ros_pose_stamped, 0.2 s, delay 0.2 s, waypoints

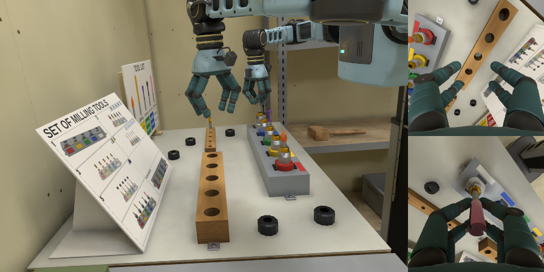R 346 -271 165, 0 0 -100, -71 70 0, 6, tips 19 -11 130, 19 11 130, -19 5 128, -19 -6 128. L 494 160 236, 0 0 -100, 86 51 0, 46, tips 19 30 131, 19 -31 131, -19 -31 131, -19 31 131. Base. Camera 474 827 376, 7 -95 -29, -100 -5 -9
right_pose: {position: {x: 0.3458, y: -0.2713, z: 0.1647}, orientation: {x: -0.388, y: 0.922, z: 0.001, w: 0.001}}
right_gripper: {position: 0.0062}
right_thumb: {thumb_x: 0.0185, thumb_y: -0.0113, thumb_z: 0.1299}
right_index: {index_x: 0.0186, index_y: 0.0111, index_z: 0.1304}
right_middle: {middle_x: -0.0186, middle_y: 0.0055, middle_z: 0.1284}
right_ring: {ring_x: -0.0186, ring_y: -0.0059, ring_z: 0.1282}
left_pose: {position: {x: 0.4940, y: 0.1595, z: 0.2359}, orientation: {x: 0.494, y: 0.870, z: 0.001, w: 0.002}}
left_gripper: {position: 0.0456}
left_thumb: {thumb_x: 0.0188, thumb_y: 0.0304, thumb_z: 0.1305}
left_index: {index_x: 0.0186, index_y: -0.0314, index_z: 0.1310}
left_middle: {middle_x: -0.0186, middle_y: -0.0306, middle_z: 0.1307}
left_ring: {ring_x: -0.0186, ring_y: 0.0311, ring_z: 0.1306}
base: {forward: 0.0000, left: 0.0000, turn_left: 0.000}

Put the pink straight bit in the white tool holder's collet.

right_pose: {position: {x: 0.3458, y: -0.2713, z: 0.1527}, orientation: {x: -0.389, y: 0.921, z: -0.002, w: -0.003}}
right_gripper: {position: 0.0000}
right_thumb: {thumb_x: 0.0185, thumb_y: -0.0004, thumb_z: 0.1252}
right_index: {index_x: 0.0186, index_y: -0.0063, index_z: 0.1212}
right_middle: {middle_x: -0.0186, middle_y: -0.0058, middle_z: 0.1226}
right_ring: {ring_x: -0.0186, ring_y: 0.0054, ring_z: 0.1223}
left_pose: {position: {x: 0.4942, y: 0.1595, z: 0.2359}, orientation: {x: 0.493, y: 0.870, z: -0.003, w: 0.000}}
left_gripper: {position: 0.0459}
left_thumb: {thumb_x: 0.0188, thumb_y: 0.0305, thumb_z: 0.1305}
left_index: {index_x: 0.0186, index_y: -0.0319, index_z: 0.1309}
left_middle: {middle_x: -0.0186, middle_y: -0.0305, middle_z: 0.1308}
left_ring: {ring_x: -0.0186, ring_y: 0.0314, ring_z: 0.1307}
base: {forward: 0.0000, left: 0.0001, turn_left: 0.000}
